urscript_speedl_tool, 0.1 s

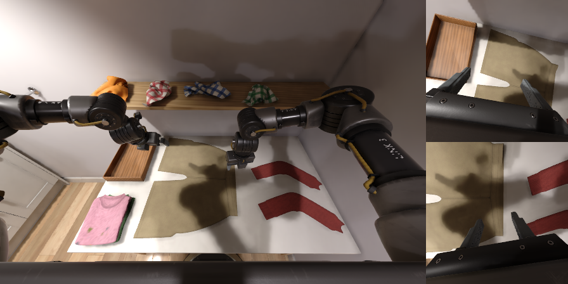R 109 576 362, -3 99 14, 99 0 15, 61. L -270 494 433, 2 87 50, 100 0 -4, 110. Base. Head 0 48. Camera 1559, 0 74 67, 100 0 0

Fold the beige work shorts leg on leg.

speedl(in_tool([0.008, -0.026, 0.004, 0.00, -0.01, -0.04]), a=5) # right
rq_move(113) # right
speedl(in_tool([-0.009, -0.018, -0.004, 0.00, 0.00, 0.00]), a=5) # left
rq_move(0) # left
set_base([0.000, 0.000, -0.02])
set_head([0.00, 0.00])
